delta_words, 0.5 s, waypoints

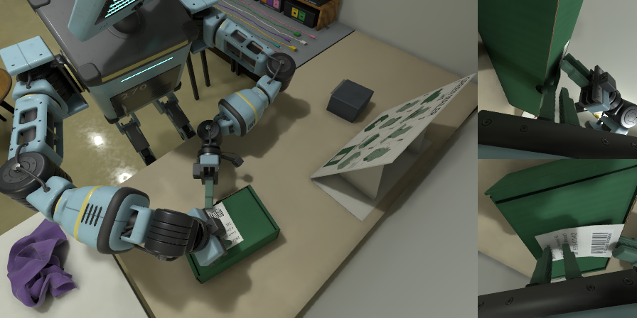R -56 622 186, 37 90 21, -50 0 87, 19. L -97 616 272, 2 19 -98, 12 -98 -18, 8. Base. Camera 714, -3 83 56, 100 3 0

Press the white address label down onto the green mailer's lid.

R left 18 up 12 away 32 tipaway 0 open 1 L right 37 up 29 away 53 tipaway 0 open 32 B500500500
